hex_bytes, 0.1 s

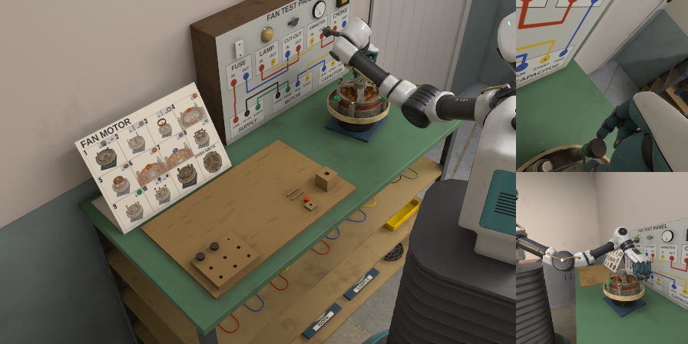R 302 943 1539, 0 100 -1, 48 0 88, 15, tips 13 25 124, 16 67 125, 6 43 69, -10 41 60, -22 40 54. Base. Camera 1098, -3 67 74, 100 4 0

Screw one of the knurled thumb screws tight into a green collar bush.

8008008007FF80E5C8D958008008008008008008008008008007FD80C800800800800800800
